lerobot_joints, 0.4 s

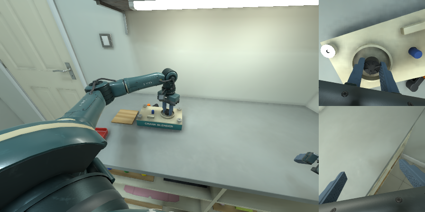R joints 92 52 -84 136 -129 99 -86, 451 -203 153, 69 -18 -70, -26 -96 -1, 110. L joints 83 54 -78 86 -94 96 32, 512 325 71, 0 0 -100, 1 100 0, 30. Torso joints 332. Base. Head 39 34. Camera 99 55 439, 65 52 -56, 62 -78 0
{"right_j1.pos": 91.9, "right_j2.pos": 52.1, "right_j3.pos": -84.3, "right_j4.pos": 135.7, "right_j5.pos": -129.4, "right_j6.pos": 98.9, "right_j7.pos": -86.0, "right_grip.pos": 100, "left_j1.pos": 83.1, "left_j2.pos": 53.7, "left_j3.pos": -77.8, "left_j4.pos": 86.5, "left_j5.pos": -94.4, "left_j6.pos": 96.2, "left_j7.pos": 31.6, "left_grip.pos": 28, "t1.pos": 331.9, "forward.pos": 0.0, "left.pos": 0.0, "turn_left.pos": 0.0, "pan.pos": 38.6, "tilt.pos": 33.7}

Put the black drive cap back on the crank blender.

{"right_j1.pos": 91.9, "right_j2.pos": 51.9, "right_j3.pos": -84.3, "right_j4.pos": 135.5, "right_j5.pos": -129.4, "right_j6.pos": 98.9, "right_j7.pos": -86.1, "right_grip.pos": 100, "left_j1.pos": 82.1, "left_j2.pos": 53.6, "left_j3.pos": -78.1, "left_j4.pos": 86.2, "left_j5.pos": -94.9, "left_j6.pos": 95.1, "left_j7.pos": 31.4, "left_grip.pos": 0, "t1.pos": 331.7, "forward.pos": -0.1, "left.pos": 0.0, "turn_left.pos": 0.0, "pan.pos": 38.4, "tilt.pos": 33.7}
